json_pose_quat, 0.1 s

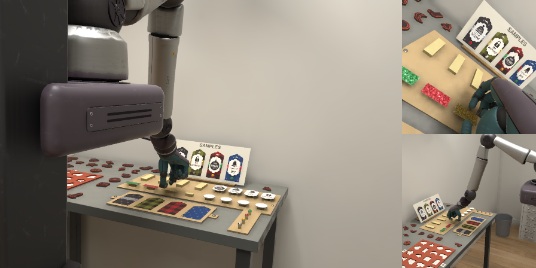R 584 104 18, -1 0 -100, 100 0 -1, 11, tips 18 28 106, 18 66 108, 6 44 74, -10 40 66, -22 39 60. Base. Camera -393 -373 348, 92 36 -15, 37 -93 6
{"arm": {"position": [0.584, 0.104, 0.018], "rotation": [0.002, -0.708, -0.706, 0.004], "gripper": 0.011, "thumb": [0.018, 0.028, 0.106], "index": [0.018, 0.066, 0.108], "middle": [0.006, 0.044, 0.074], "ring": [-0.010, 0.040, 0.066], "little": [-0.022, 0.039, 0.060]}, "base": [0.000, 0.000, 0.000]}

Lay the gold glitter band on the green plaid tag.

{"arm": {"position": [0.591, 0.100, 0.016], "rotation": [-0.002, -0.704, -0.710, 0.000], "thumb": [0.018, 0.028, 0.107], "index": [0.018, 0.065, 0.108], "middle": [0.007, 0.044, 0.073], "little": [-0.021, 0.039, 0.060]}}
